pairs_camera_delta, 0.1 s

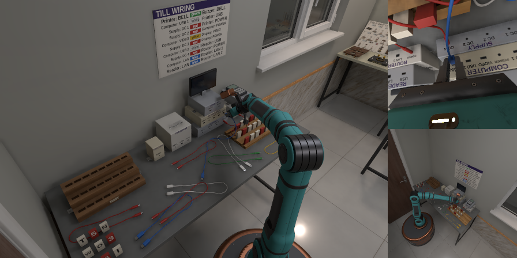R 214 -90 1504, -43 22 87, -78 40 -49, 14. Camera 1807, 0 -77 -64

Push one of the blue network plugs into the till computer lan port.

position x=-5 y=-4 z=+5 rotation rx=+0.1 ry=+0.1 rz=+0.0 grip=-14
